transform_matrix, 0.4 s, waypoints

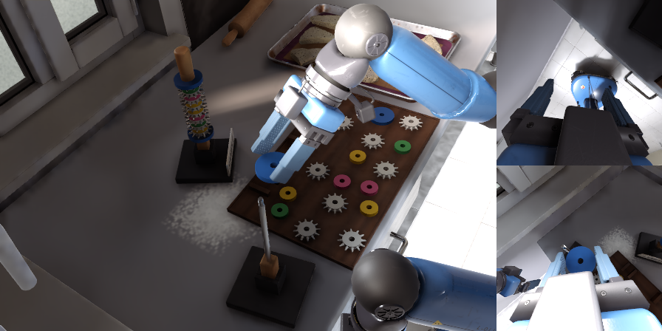R 642 49 286, 56 36 -74, 53 -85 0, 57. L 488 257 82, 0 0 -100, 0 -100 0, 94. Base. Camera 550 561 818, 17 -67 -72, -98 -14 -10
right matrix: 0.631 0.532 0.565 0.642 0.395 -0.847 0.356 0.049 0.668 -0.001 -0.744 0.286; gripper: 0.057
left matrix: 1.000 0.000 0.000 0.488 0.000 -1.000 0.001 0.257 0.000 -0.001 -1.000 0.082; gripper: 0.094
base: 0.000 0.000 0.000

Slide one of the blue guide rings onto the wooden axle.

right matrix: 0.629 0.533 0.566 0.655 0.395 -0.846 0.358 0.093 0.670 -0.001 -0.743 0.287; gripper: 0.047
left matrix: 1.000 0.000 0.000 0.488 0.000 -1.000 0.000 0.257 0.000 0.000 -1.000 0.082
